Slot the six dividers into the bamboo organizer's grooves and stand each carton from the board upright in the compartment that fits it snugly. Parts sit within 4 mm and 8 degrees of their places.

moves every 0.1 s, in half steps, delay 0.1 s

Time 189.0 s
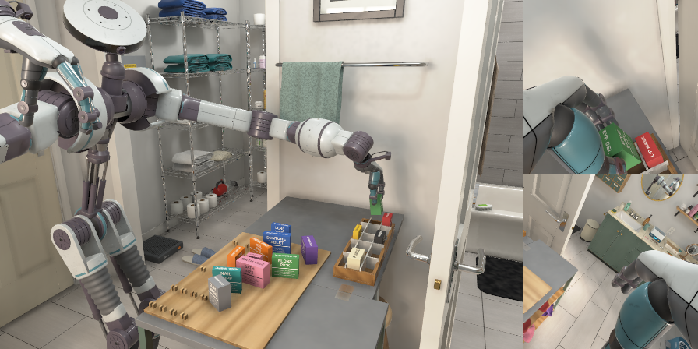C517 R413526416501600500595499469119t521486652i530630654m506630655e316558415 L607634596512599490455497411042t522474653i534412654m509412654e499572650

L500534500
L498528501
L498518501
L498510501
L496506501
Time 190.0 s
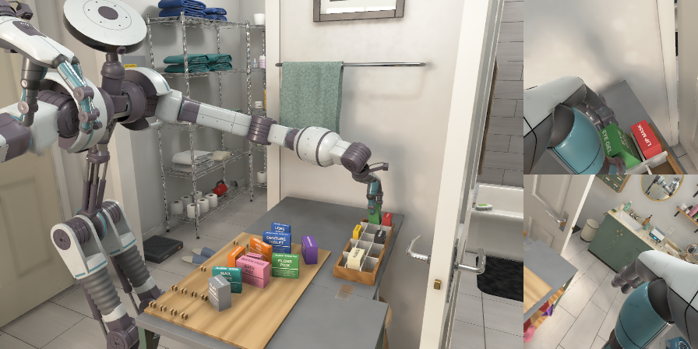C517 R413526416501600500595499469119t521486652i530630654m506630655e316558415 L607643596511599491455497411042t522474653i534412654m509412654e498576647

L515538492508500517500
L512536495509500513500t500487498m500507498e506496433
L509524496506500508500e505494452
L504510499
L499506502
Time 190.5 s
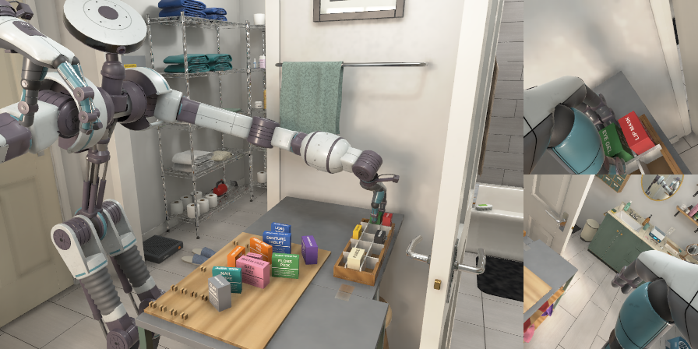C517 R413526416501600500595499469119t521486652i530630654m506630655e316558415 L609651595499600496455496411042t521474653i534412654m510412654e500575633

L499500502
hold
Lt500490498i499504499m499505498
Lt500497500i500501500m500502500
Lt500501500i500499500m500499500
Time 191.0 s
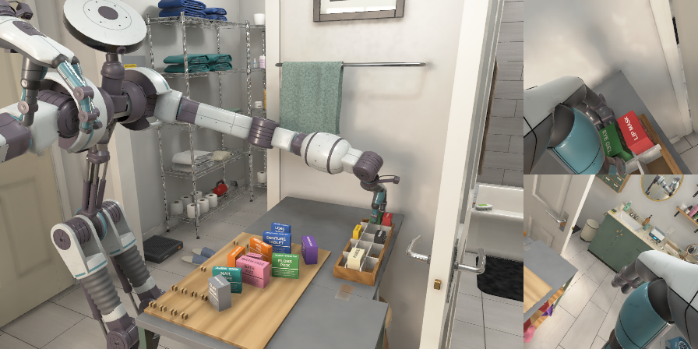C517 R413526416501600500595499469119t521486652i530630654m506630655e316558415 L609651595500600496455497411042t521475653i534412654m509412654e500575633

hold
Li500499500m500499500
Lt500501500i500499500m500499500
Lt500503500i500497500m500497500
Lt500507500i500493500m500492500
Lt500509500i500490500m500489500
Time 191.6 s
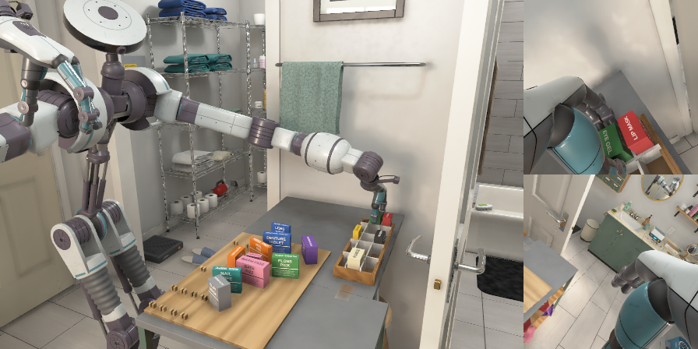C517 R413526416501600500595499469119t521486652i530630654m506630655e316558415 L609651595500600496455497411053t521480653i534407655m510407655e500576633

Lt500510500i500489500m500489500
Lt500510500i500489500m500489500
Lt500509500i500490500m500490500
Li500493500
hold
